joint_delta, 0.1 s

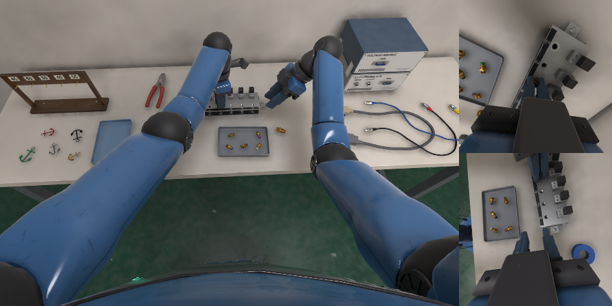R joints 8 41 67 37 -109 -86, 654 -167 86, 0 57 -82, 100 -1 0, 30. L joints -20 57 36 0 -93 125, 686 -1 46, 0 0 -100, 96 27 0, 9. Torso joints 595. Camera 98 -3 705, 50 -3 -86, -5 -100 0

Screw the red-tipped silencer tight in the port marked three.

L500503495500502247491
